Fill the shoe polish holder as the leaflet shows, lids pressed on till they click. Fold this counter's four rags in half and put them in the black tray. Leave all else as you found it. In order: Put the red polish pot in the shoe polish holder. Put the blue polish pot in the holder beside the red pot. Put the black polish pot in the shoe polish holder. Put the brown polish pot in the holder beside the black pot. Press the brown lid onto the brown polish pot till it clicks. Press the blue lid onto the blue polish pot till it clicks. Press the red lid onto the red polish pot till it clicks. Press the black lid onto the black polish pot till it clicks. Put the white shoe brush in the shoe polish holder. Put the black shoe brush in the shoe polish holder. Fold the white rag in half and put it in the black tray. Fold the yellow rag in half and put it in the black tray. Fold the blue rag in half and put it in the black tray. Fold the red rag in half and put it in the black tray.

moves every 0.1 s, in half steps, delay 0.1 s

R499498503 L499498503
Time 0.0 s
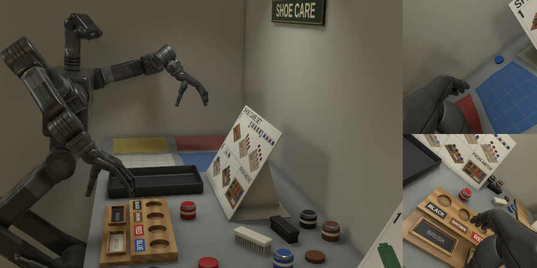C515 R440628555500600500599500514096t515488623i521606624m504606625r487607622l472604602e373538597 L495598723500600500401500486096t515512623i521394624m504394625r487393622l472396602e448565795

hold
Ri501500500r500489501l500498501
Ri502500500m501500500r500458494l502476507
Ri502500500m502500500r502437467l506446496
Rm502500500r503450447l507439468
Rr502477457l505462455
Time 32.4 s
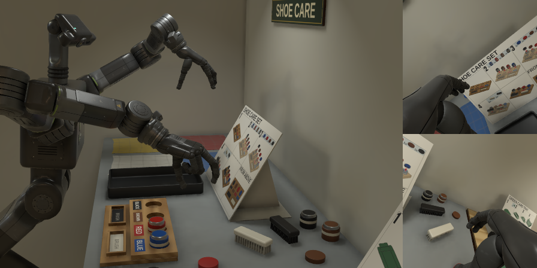C515 R502608527529596498593472478068t515505625i524588625m506588626r490540566l479539560e397547498 L500567645500600500401500487096t515512623i521394624m504394625r487393622l472396602e450546712

R507520544500470522500e543620466
R506528555499460523500e556616478
R505528567498452521500e567608490
R504522581497444520500
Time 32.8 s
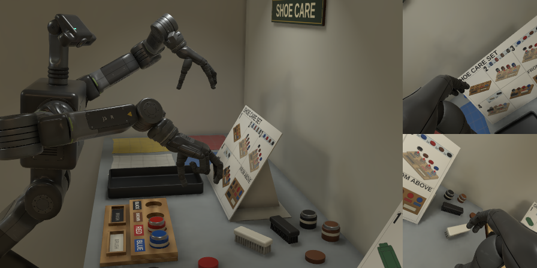C515 R503612536514599504599486499068t515505625i524588625m506588626r490540566l479539560e404570491 L500567645500600500401500487096t515512623i521394624m504394625r487393622l472396602e450546712

R502512591495438516500
R499502593496436513500e583566520
R495492590496434509500e575552524
R492486585496438505500e570536527
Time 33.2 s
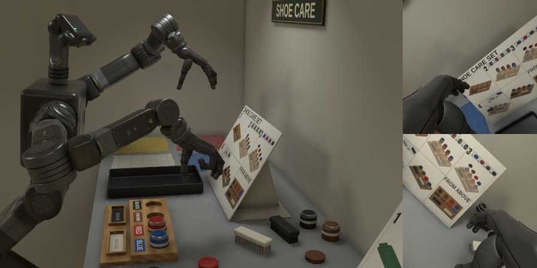C515 R503615553501600504592497539068t515505625i524588625m506588626r490540566l479539560e420588493 L500568645500600500401500487096t515512623i521394624m504394625r487393622l472396602e450547712

R488484578496442502500e565530530 L496498502
R487482567496448500500e557522527
R488480556496456497500
R490484541496466497500
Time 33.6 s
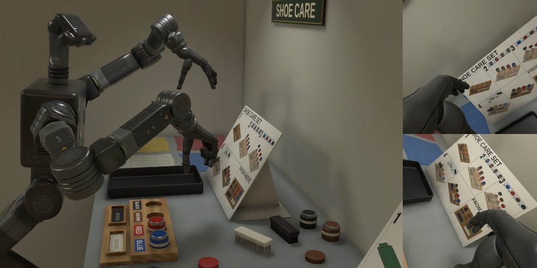C515 R501612567499600501571500571068t515505625i524588625m506588626r490540566l479539560e433594499 L500568645500600500401500487096t515512623i521394624m504394625r487393622l472396602e450546712

R492488529499478498500
R494492514500488500500
hold
hold
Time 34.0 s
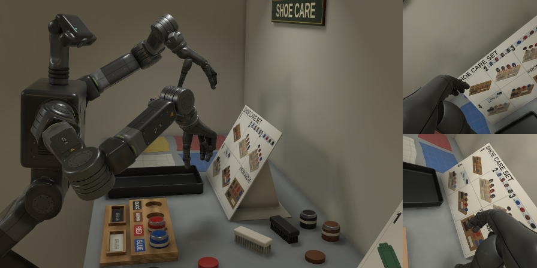C515 R500610572500600500560500580068t515505625i524588625m506588626r490540566l479539560e439595502 L500568645500600500401500487096t515512623i521394624m504394625r487393622l472396602e450546712

hold
B500499501
B499494504
B497487508
B494480513
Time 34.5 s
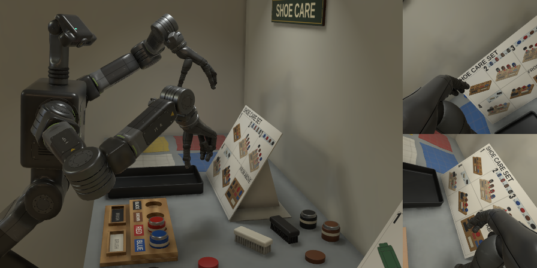C515 R501610572500600500560500580068t515505625i524588625m506588626r490540566l479539560e439595501 L500568645500600500401500486096t515512623i521394624m504394625r487393622l472396602e450546712

B493473517
R496498497 B491466521
B490459525
B489453529
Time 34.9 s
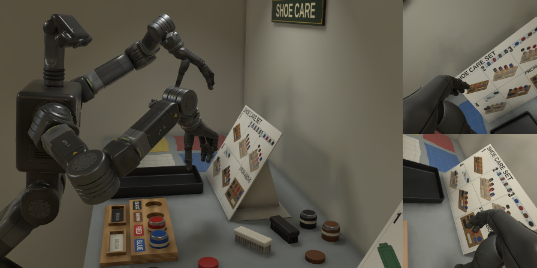C515 R502610567500600500556500583068t515505625i524588625m506588626r490540566l479539560e444595493 L497567640500600500402500482096t515512623i521394624m504394625r487393622l472396602e444546704

B488449532
B487445534
B486441537
B486437540
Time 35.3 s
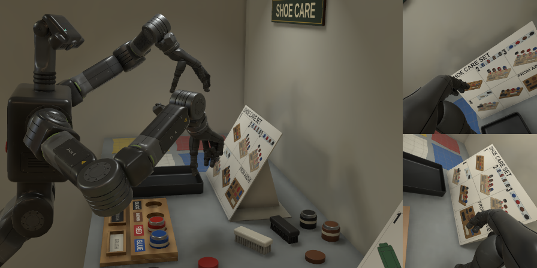C515 R505610556500600500548500588068t515505625i524588625m506588626r490540566l479539560e454595478 L494568629500600500404500473096t515512623i521394624m504394625r487393622l472396602e435546688

B485436541
B485434541
B485433541
B485434541
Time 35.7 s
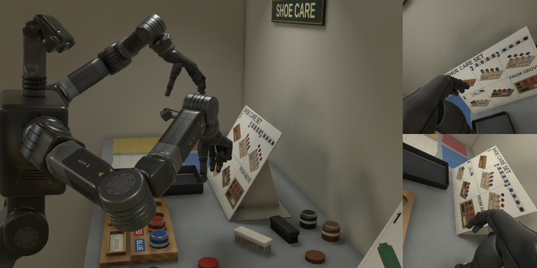C515 R510610544500600500538500593068t515505625i524588625m506588626r490540566l479539560e469595460 L491568614500600500408500462096t515512623i521394624m504394625r487393622l472396602e426547666

B485435541
B486437540
B487440538
B487445535
